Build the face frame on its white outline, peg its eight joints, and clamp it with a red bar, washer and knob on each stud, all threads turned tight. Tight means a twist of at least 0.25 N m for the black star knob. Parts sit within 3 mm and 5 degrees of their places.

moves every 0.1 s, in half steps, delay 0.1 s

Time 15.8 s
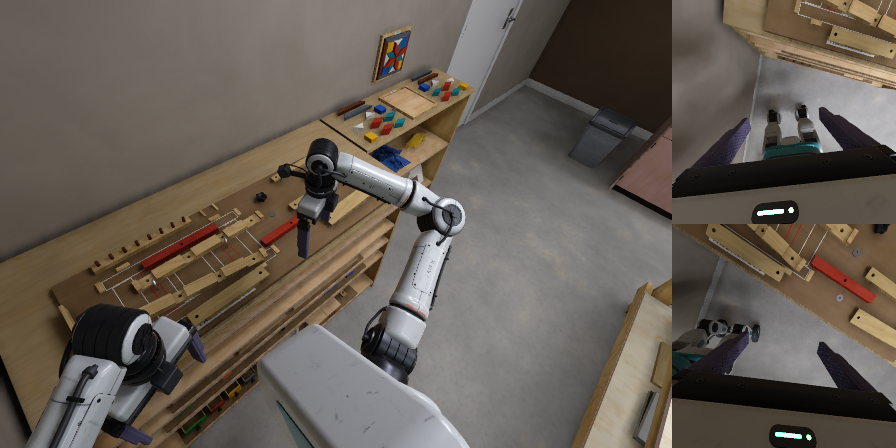C549 R504679391500600500539500592128e574636376 L446667289500600500539500592128e440615216

hold
B500500498
B501500492
B501500485
B501500477
R502500501 B502500469
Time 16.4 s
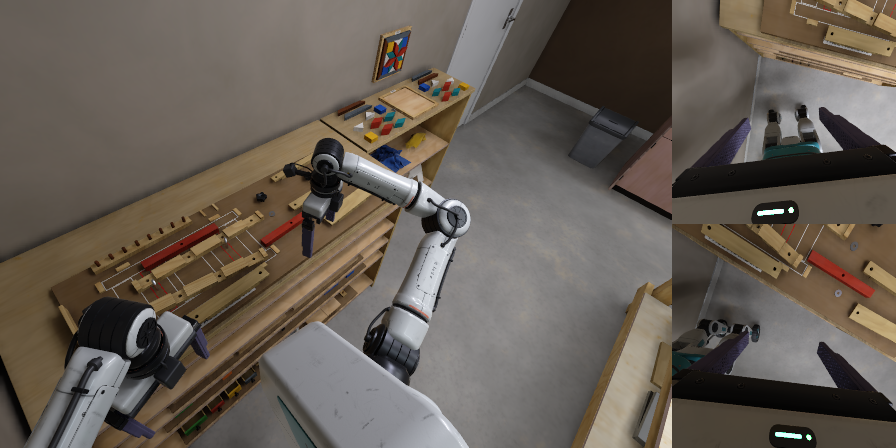C549 R508679391500600500542500591128e576636375 L447667292500600500542500591128e439615218

B503500462
L501500502 B503500456
B504500449
R502500501 B504500443
R502500501 B504500438
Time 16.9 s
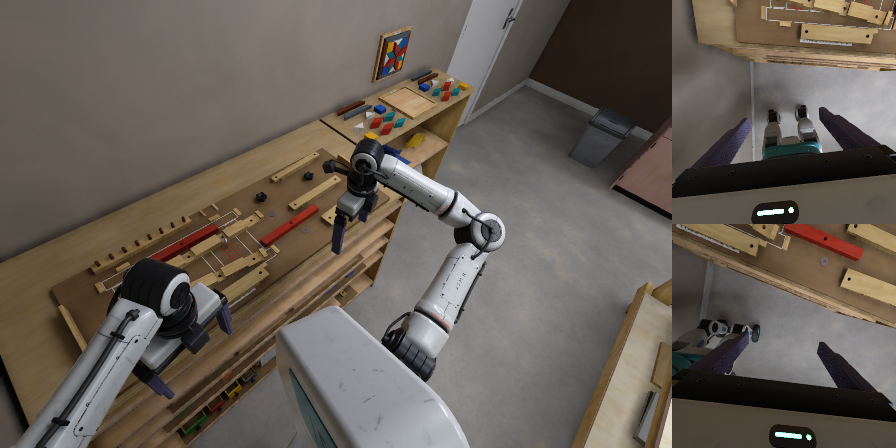C549 R534679394500600500559500581128e599637365 L455667308500600500559500581128e433615238

B505499434
B505499430
B505500426
R502500499 B505500423
B506500421
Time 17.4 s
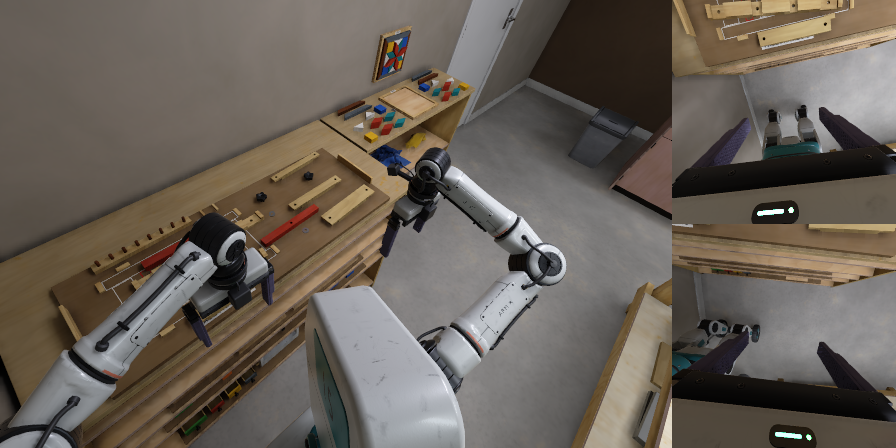C549 R567679390500600500577500564128e620637348 L469667326500600500577500564128e430615261

B506499419
B506499418
B506500419
B506500420
B505500422
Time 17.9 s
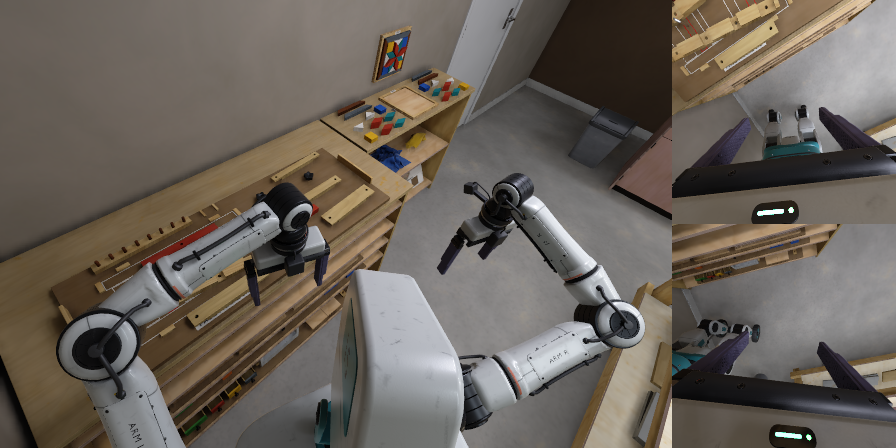C549 R606679374499600500593500537128e643637318 L493667344500600500593500537128e436615294

B505499424
B505499427
R500500500 B505500430
B505500435
B504500440
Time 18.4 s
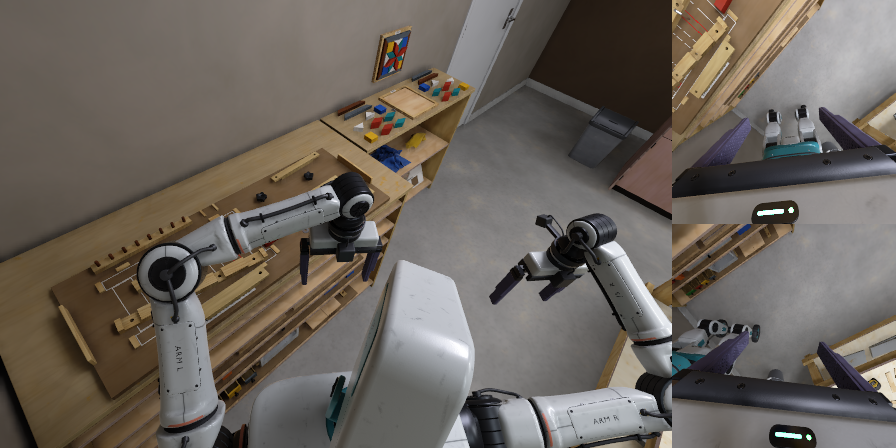C549 R638679346500600500600500507128e656637278 L521667352500600500600500507128e453615325

B504500445
R500500500 B503500451
B503500457
R499500502 B503500464
R499500502 B502500471
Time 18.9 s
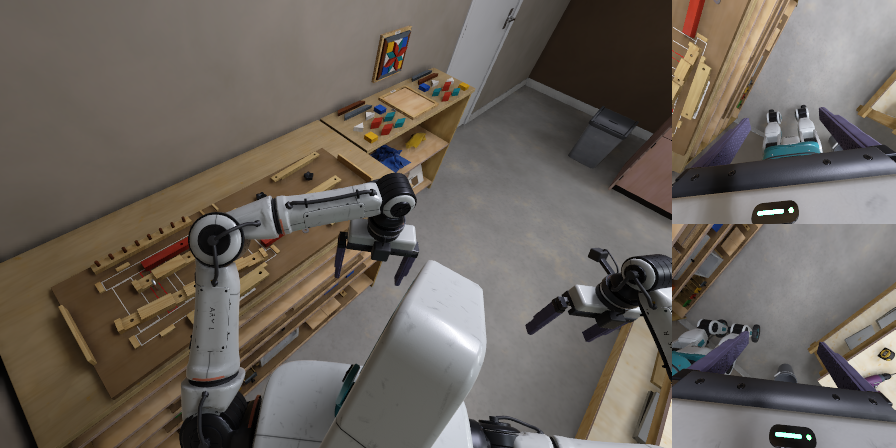C549 R652679327500600500599500489128e658637256 L538666353500600500599500488128e466615339

B501500479
L498500499 B501500487
R498500501 L498500501 B501500494
B505500499
B515500500
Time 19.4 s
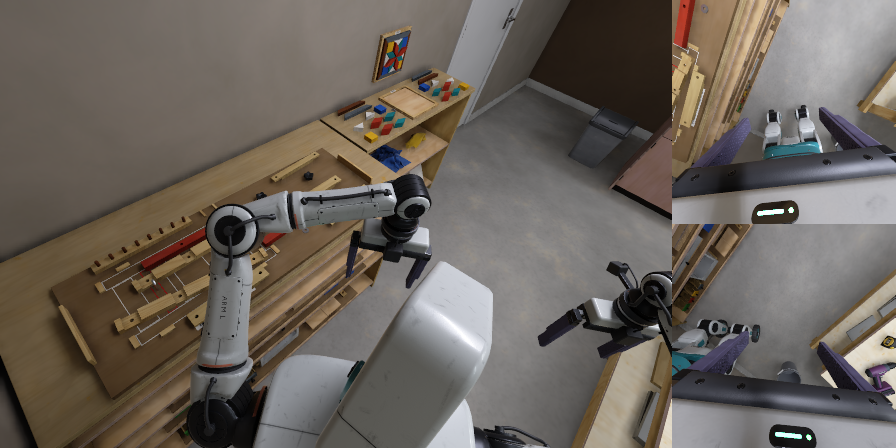C549 R654679322500600500599500484128e657636251 L542666354500600500599500484128e469615343

B527500500
B538500500
B548500500
B555500500
B560500500
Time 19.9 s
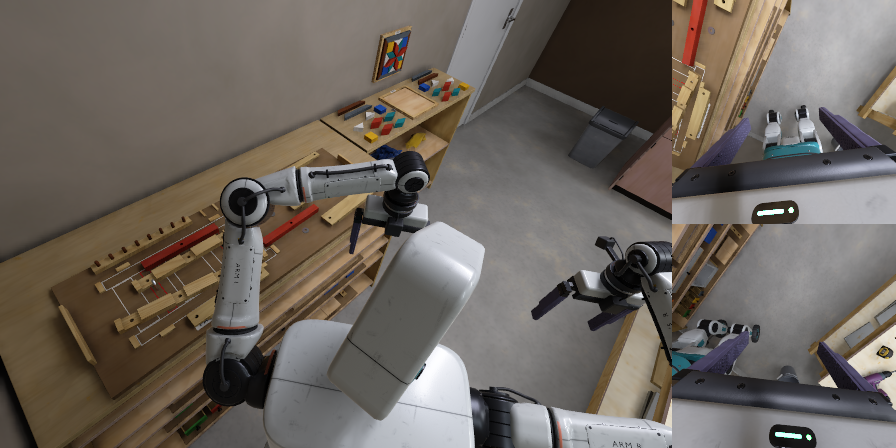C549 R657679341500600500599500484128e660637267 L545666373500600500599500484128e472615358

B563500500
B563500500
B560500500
B554500500
B547500500
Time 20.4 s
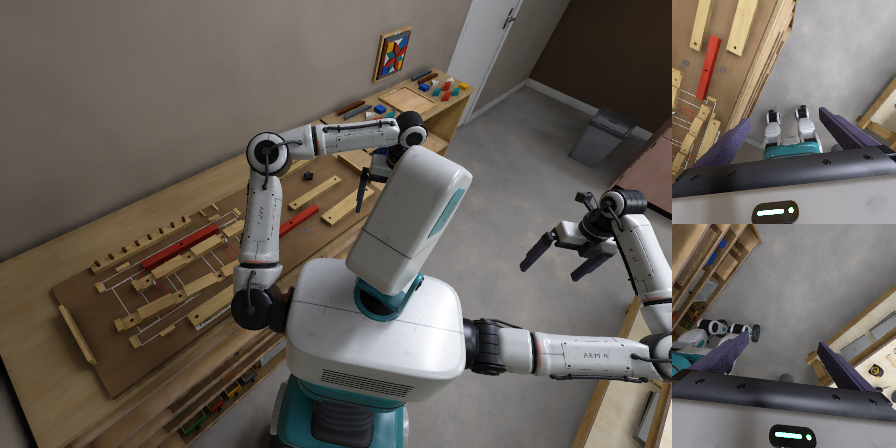C549 R663679378500600500599500484128e666636307 L551667410500600500599500484128e478615398

B539500500
B529500500
B517500500
B505500501
B500500508
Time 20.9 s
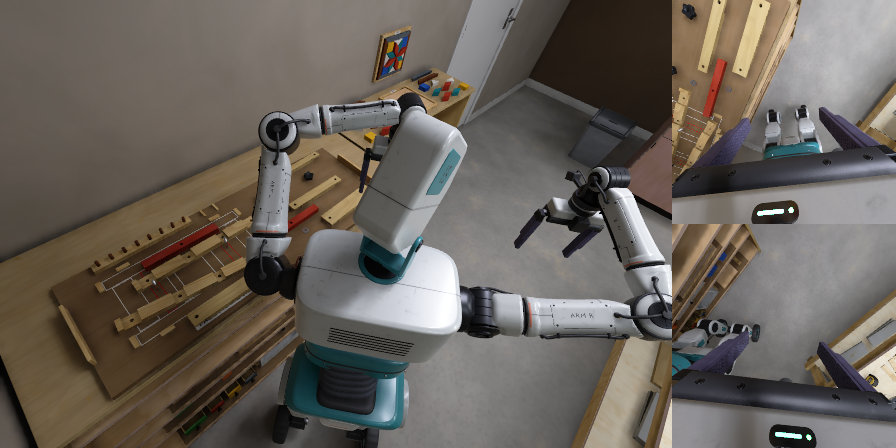C549 R666679392500600500599500484128e668636320 L553667424500600500599500484128e480615411

B502500520
B505500533
R498502506 L498502506 B507500544
B508500553
R498498499 B509500561
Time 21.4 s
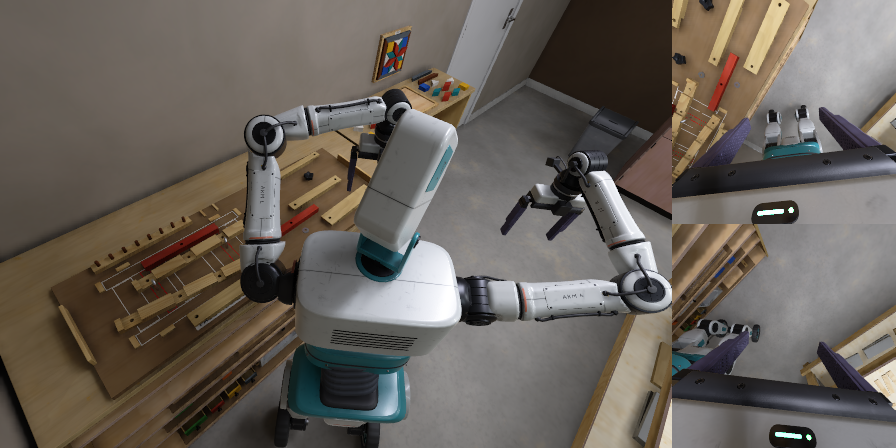C549 R658679408500600500600500496128e669636334 L543667426500600500600500496128e473615407

R499498502 L498500499 B510501568
R499500504 B511501573
B511501574
B510500574
B510500572
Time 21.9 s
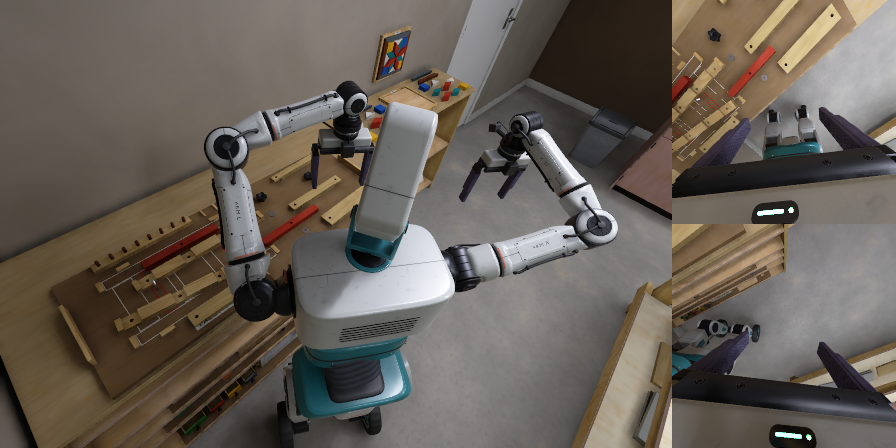C549 R632679444500600500597500523128e663636375 L516667430500600500597500523128e455615394

B509501567
B509501561
B508501553
R502500499 B506500543
B504500531
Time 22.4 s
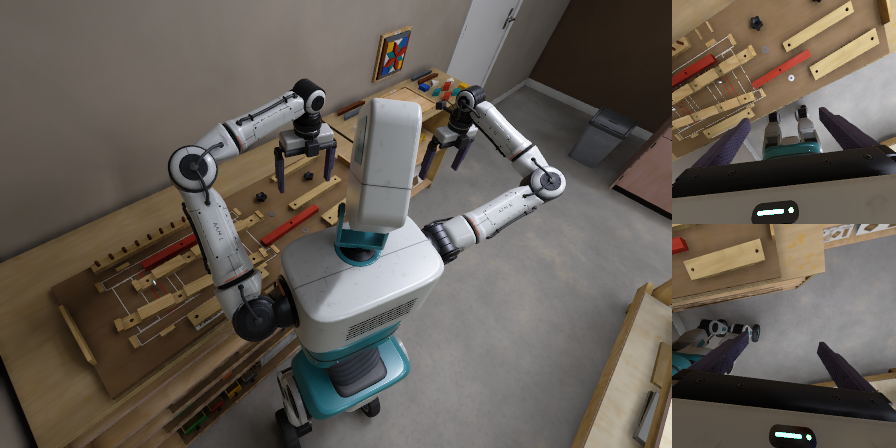C549 R603679468500600500589500545128e649636410 L494667427500600500589500545128e442615377

B502500519
R502500499 L502500501 B501500508
R502500499 L502500501
hold
hold
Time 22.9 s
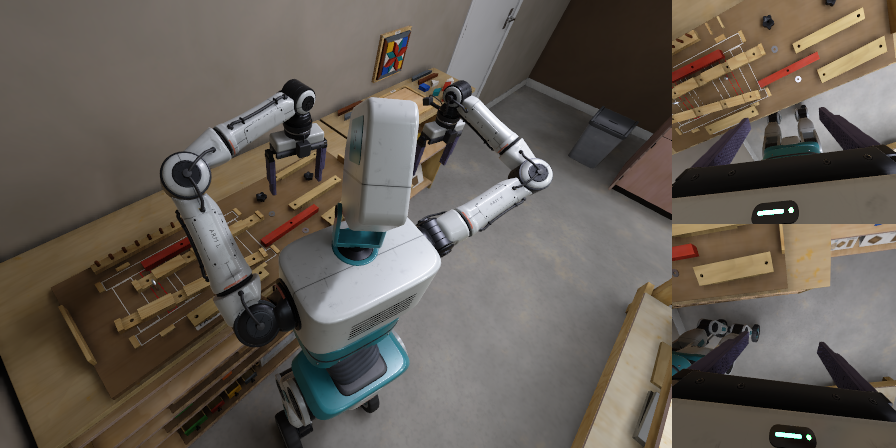C549 R597679472500600500587500549128e644636418 L490667426500600500587500549128e440615372

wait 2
R500502500
R502504499499502502500
R504508499499506502500
R505514497499508504500e507512496
R505518495497510503500e508512494
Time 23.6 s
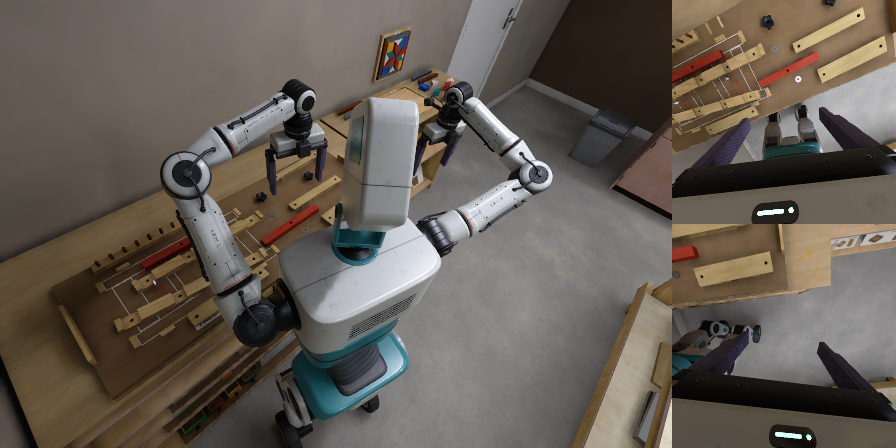C549 R598680471499600500588501548128e645638418 L490667426500600500587500549128e440615372

R504522495496510505500e509520496
R501528496496512507500e511526497
R497532495496514507500e513534499
R494536492496514507500e512538501
R488538492493512509500e510538503
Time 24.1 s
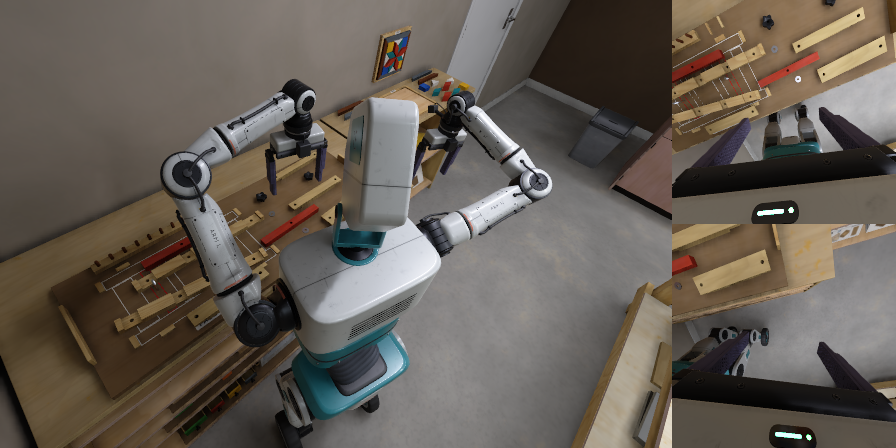C549 R598688470492600497593509536128e648647417 L490666426500600500587500549128e440615372

R479540492493512509500e506542508
R473540493493512509500e503544513
R465540492492510508500e500542516
R457538490492508506500e496542522
R451536491495506505500e493540527
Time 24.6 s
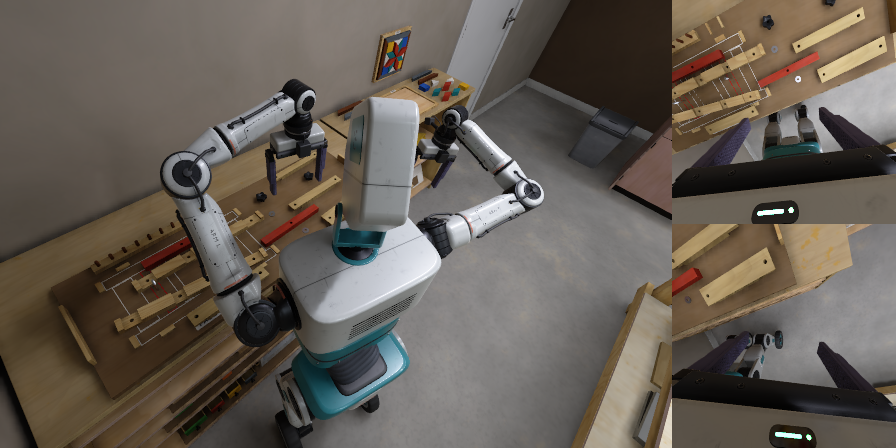C549 R592698468484598492595518526128e649656420 L490667426500600500587500549128e440615372

R446532491495504505500e488532530
R443528488495504503500
R441524488496502501500
R441518488498500499500e475518539 Le500500500
R443514488499500498500e473506538
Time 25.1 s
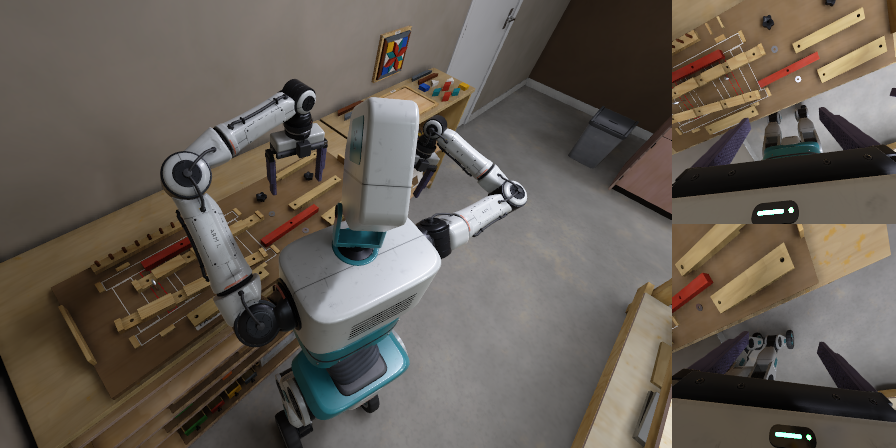C549 R577706465481597488595521521128e645665428 L490667426500600500587500549128e440615372

R442510486501498496500e471496538 Le498498499
R448508486504498495500e472492534 Le500502500
R458504488504500493500e473488532 Le502504501
R465504490505500491500e472484527
R471502492507500491500e473480524
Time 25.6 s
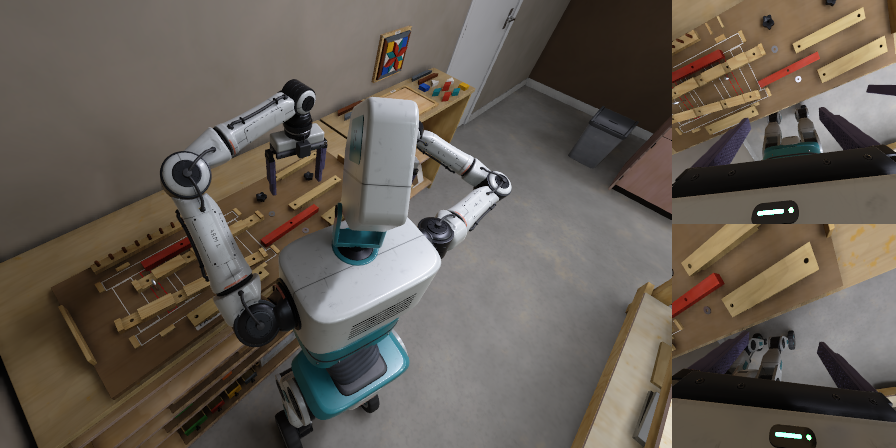C549 R561709461487599489596515522128e635664440 L490667426500600500587500549128e440615372

R475500493507500491500e476476520
R481500495507500491500e479476517
R487500496507500491500e482478514
R490498497507500491500e484482512
R492498498506502493500e490482508
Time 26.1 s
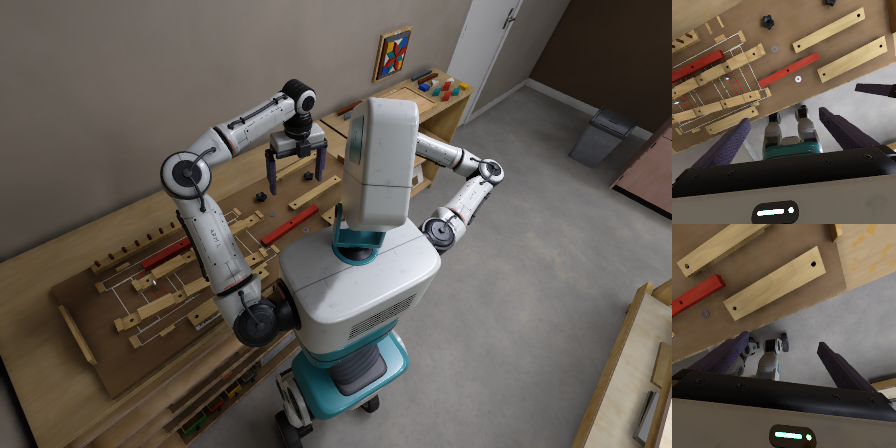C549 R556709460496600496597505522128e629658445 L490667426500600500587500549128e440615372

R496498499505502495500e493486504
R498498499505500497500
R498500499502500499500
hold
R500500500
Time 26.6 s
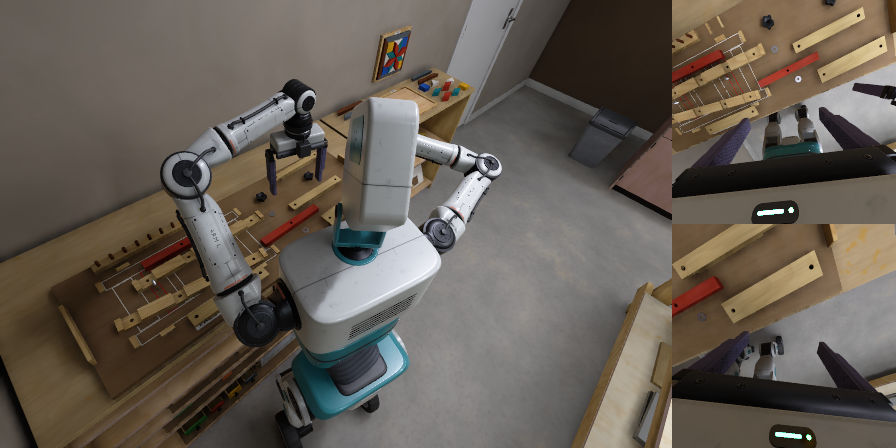C549 R555709459500600500598500521128e628656445 L490667426500600500587500549128e440615372

hold
hold
L490508499500504500460
L476516497500510500460
L455530496500518500460
L439542496500526500500
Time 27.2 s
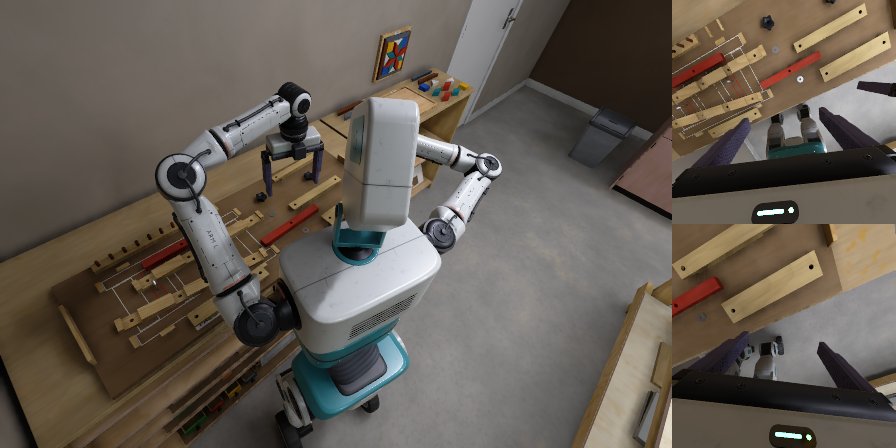C549 R555709459499600500598501521128e628656445 L484670426500600500591500542127e435617370

L422554495500532500500
L412560494500536500460e435544472
R500500500501500498500e498492499 L408562493500538500460e438546468
L409564491499538502467e443548468
L409564491499538502500e449548467
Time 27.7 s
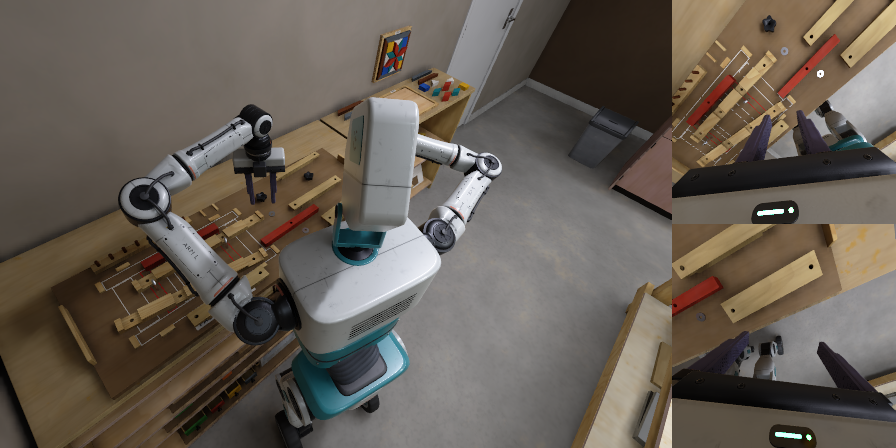C549 R555709459500600500598500521128e628655445 L461687424500600500600500509034e418630363

L408562493500538500500e454548464
L408562493500538500500
L408562493499538502500
L408564493499538502500
L408564493500538500500
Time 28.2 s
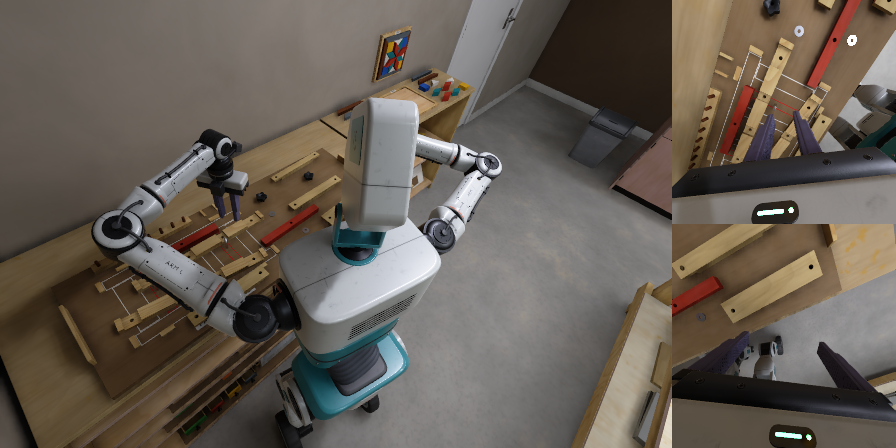C549 R555709459500600500598500521128e628655445 L438703422500600500597499476034e408641355

L408562493502538501500e478534467
L408562493501538502500
L408562493499538502500
L410562494500538500500
L419556494502534501500
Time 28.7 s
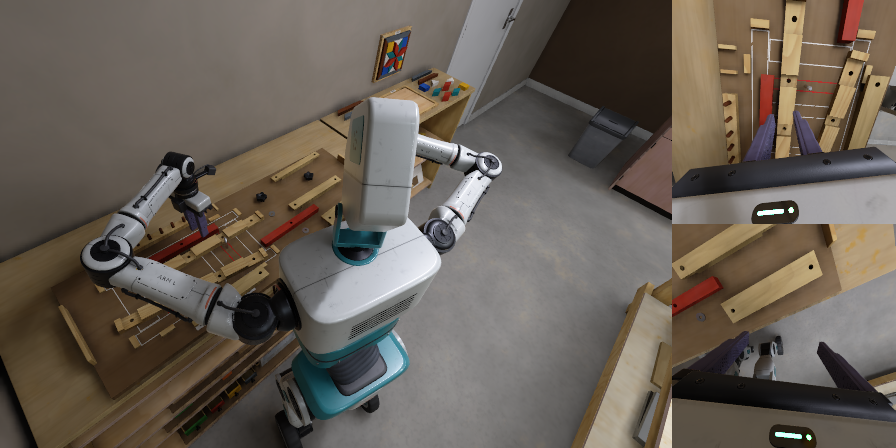C549 R555709459500600500598500521128e628655445 L412720420501600499582499443034e402652347

L431548495501530502500
L451532497501522502500
L469520498499512502500
L485508500
L498502501502502501500
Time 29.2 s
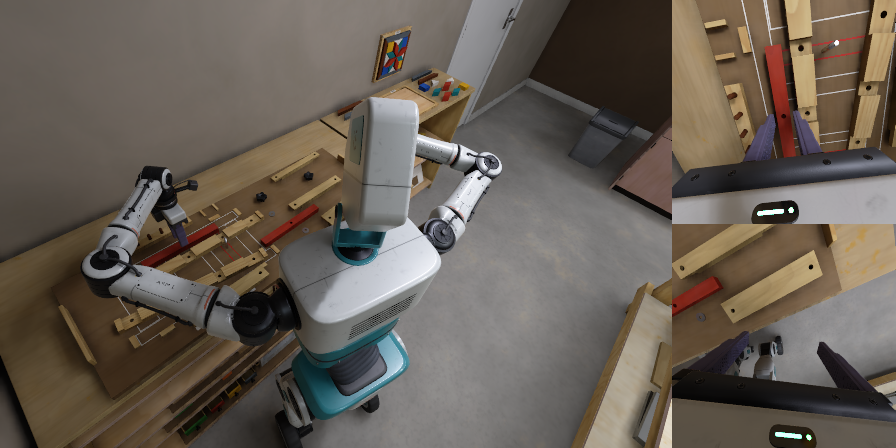C549 R555709459500600500598500521128e628655445 L397730419500600499569499428034e400659344

hold
hold
hold
L499502498
L499504498
L501512498e501494504
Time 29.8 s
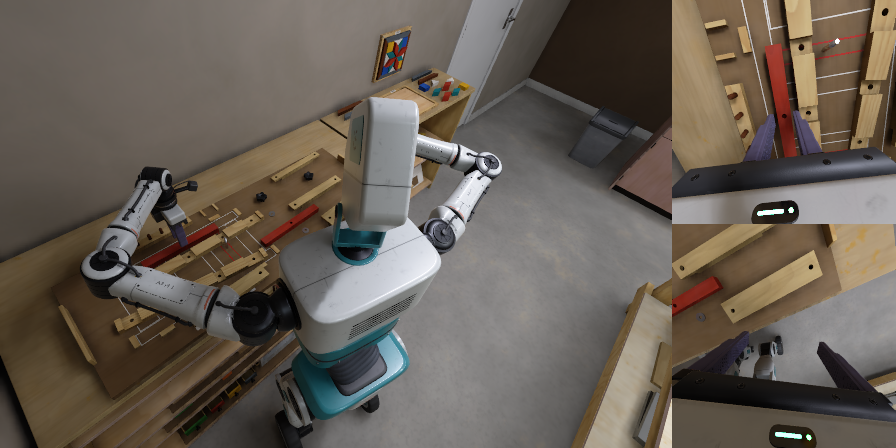C549 R555709460500600500598500521128e627655445 L397731419500600500569500427034e400659344

L501518498e500498506
L500524500
L500530500500500500500
L500528500
L500524500500500500466
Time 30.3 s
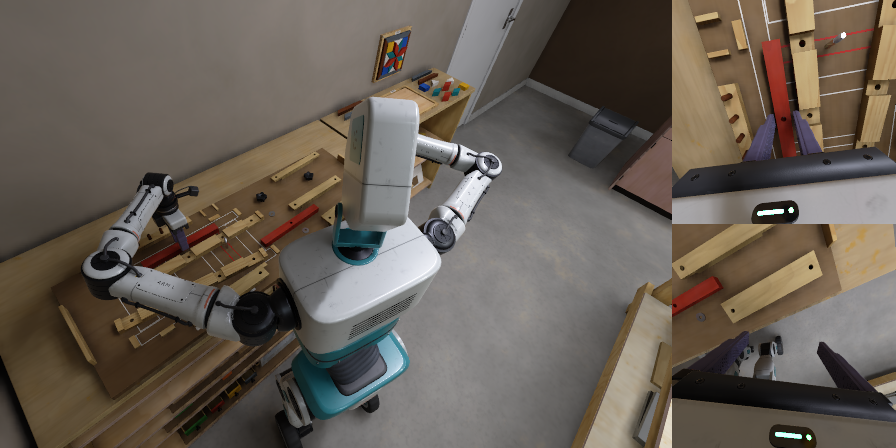C549 R555709459500600500598500521128e628655445 L397736419500600500569500427034e400660344

L500514500
hold
L500500500
hold
hold
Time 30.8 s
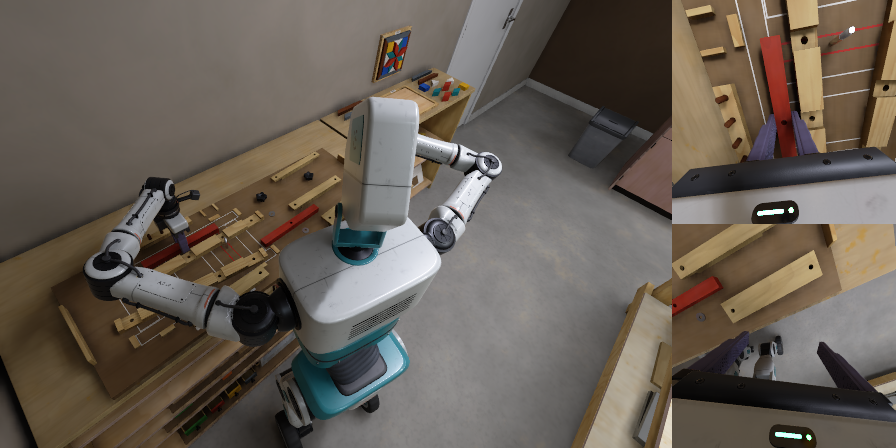C549 R555709459500600500598500521128e628655445 L397739419500600500569500427027e400661344

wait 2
L500490500
L500476500
L504456501
L510440501
L531440500
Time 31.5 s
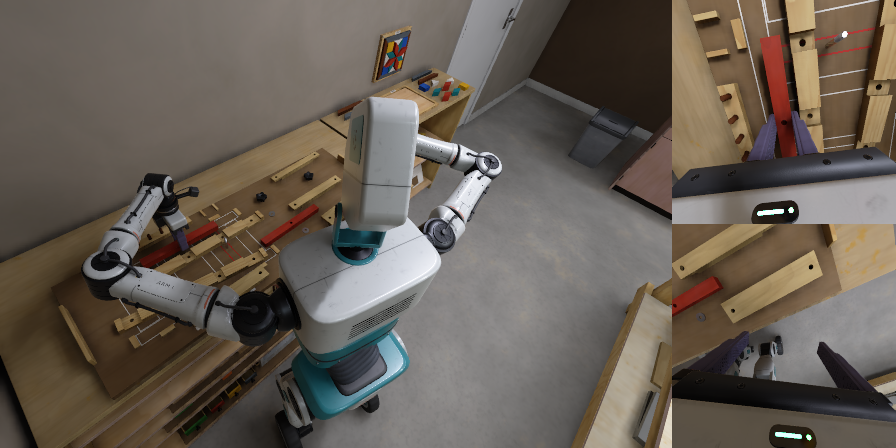C549 R555709459500600500598500521128e628655445 L398734419500600500569500427027e400660344

L553450502
L580468503e506478514
L602484505e509480521
L614494507e510486530
L619498506e513490537
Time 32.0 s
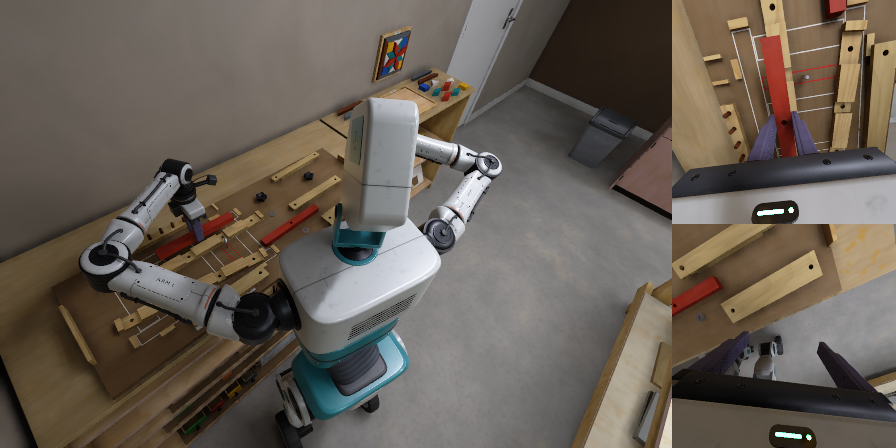C549 R555709459500600500598500521128e627655445 L418723420499600500569500427027e402653347

L619500506499498498500e517490544
L619500506e523488552
L619500506
L619500506
L621500506
